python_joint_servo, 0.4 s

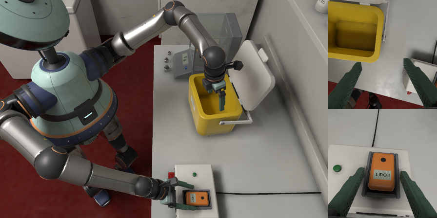R joints 101 -4 -144 65 -26 -2 -20, 634 83 107, 55 56 -62, 71 -71 -1, 68. L joints -42 135 49 83 -71 92 91, 491 364 327, 8 20 -98, 91 -42 -1, 80. Torso joints 403. Camera 747 -179 1030, -42 42 -80, 72 70 0
right.servo_j([1.767, -0.068, -2.517, 1.127, -0.448, -0.034, -0.348])
right.gripper.move(0.068)
left.servo_j([-0.738, 2.360, 0.858, 1.442, -1.235, 1.604, 1.588])
left.gripper.move(0.080)
torso.move(0.403)

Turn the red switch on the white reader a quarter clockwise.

right.servo_j([1.892, -0.062, -2.559, 1.494, -0.312, -0.432, -0.583])
